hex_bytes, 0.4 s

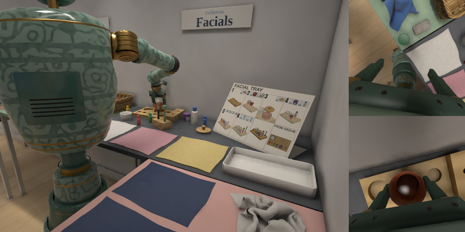R -101 381 1421, 14 97 22, 87 -1 -49, 78. L -567 220 1086, 0 100 0, 96 0 27, 110. Base. Camera 448, 0 31 95, 100 -1 0

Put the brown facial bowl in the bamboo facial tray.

7EE7F481A80080080054B800800800800800800000800800800
